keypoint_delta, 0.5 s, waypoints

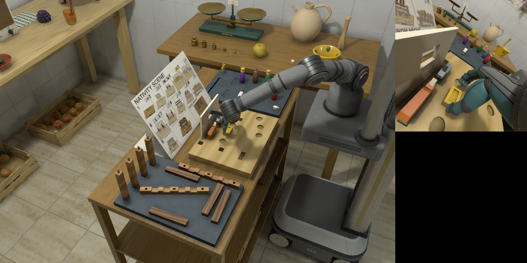R 84 974 1113, -21 97 11, 49 1 87, 55, tips 13 6 105, 18 73 105, 3 73 106. Base. Camera 1052, -3 67 74, 100 5 0

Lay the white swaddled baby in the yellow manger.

R521495515509500518487500482t500508500i500490500m500492500 B500500500
